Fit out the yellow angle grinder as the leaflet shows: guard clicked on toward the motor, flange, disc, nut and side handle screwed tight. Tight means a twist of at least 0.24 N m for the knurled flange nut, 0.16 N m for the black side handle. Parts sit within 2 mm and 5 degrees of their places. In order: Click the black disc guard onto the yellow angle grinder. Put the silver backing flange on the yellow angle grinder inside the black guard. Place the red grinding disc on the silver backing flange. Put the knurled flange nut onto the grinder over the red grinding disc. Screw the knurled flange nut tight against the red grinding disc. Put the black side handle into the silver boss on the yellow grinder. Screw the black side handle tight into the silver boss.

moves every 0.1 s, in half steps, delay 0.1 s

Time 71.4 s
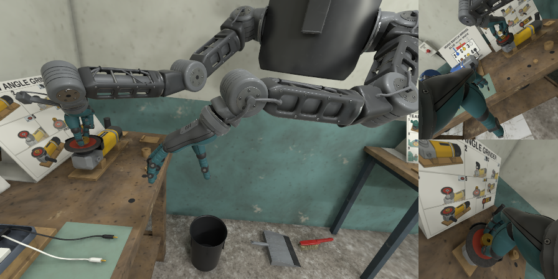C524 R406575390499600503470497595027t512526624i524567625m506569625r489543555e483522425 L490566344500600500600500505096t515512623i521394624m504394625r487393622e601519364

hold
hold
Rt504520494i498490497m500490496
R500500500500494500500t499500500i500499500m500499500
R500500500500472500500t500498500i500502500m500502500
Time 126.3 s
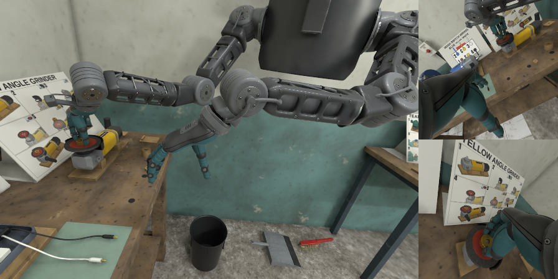C524 R406574390497600503428496570027t510525624i525565625m507569625r490542557e492537434 L490566344500600500600500505096t515512623i521394624m504394625r487393622e601519364

R501500501500516500500
R501502501500520500500
R501500501500518500500t514540483
hold
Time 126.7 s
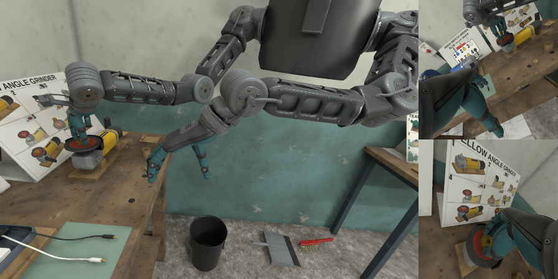C524 R406574390497600503435495576027t510526624i525565625m507570625r490543556e491535432 L490566344500600500600500505096t515512623i521394624m504394625r487393622e601519364

hold
Rt515540483m498478491
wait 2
Rt509521494i498490497m500489496
R503500503499500499500t499500500i500499500m501500500
R503500503499498499500t500498500i500502500m501502500
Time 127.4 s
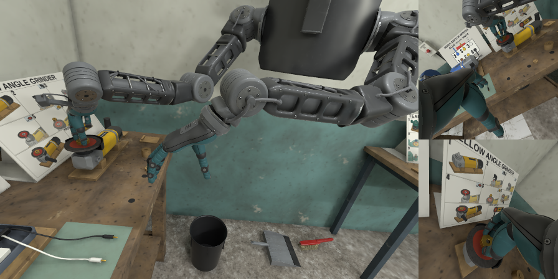C524 R406574390497600503437495577027t511525624i525565625m506570626r490543556e491534431 L490566344500600500600500505096t515512623i521394624m504394625r487393622e601519364

R501498501500496500500t500496500i500504500m500504500
R501484501t502491500i500511500m500510500r500499502
R500466500t503485499i499518499m500514499r500499505
R500452500t503490500i498513500m500508500r500499505
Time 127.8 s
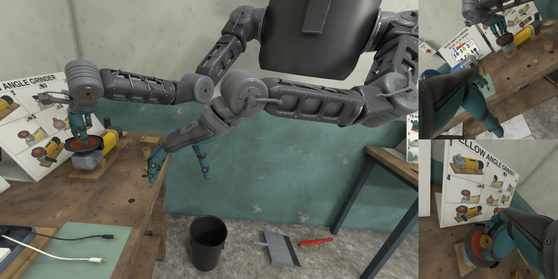C524 R407572390497600503435496576043t511518624i526574626m507578626r490543557e491535432 L490566344500600500600500505096t515512623i521394624m504394625r487393622e601519364

R500452500t503496500i498506500r500499505
R500464500i499500500m499499500r500499505
R500476500r500499504
Ri500499500m500499500r500499503
